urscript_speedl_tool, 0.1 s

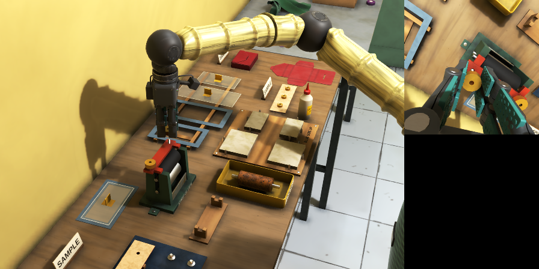R -90 762 1112, 0 100 0, -5 0 -100, 23. Camera 931, 0 58 82, 100 0 0

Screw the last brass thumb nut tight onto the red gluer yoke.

speedl(in_tool([0.004, 0.002, 0.039, 0.00, 0.00, 0.00]), a=5)
rq_move(226)
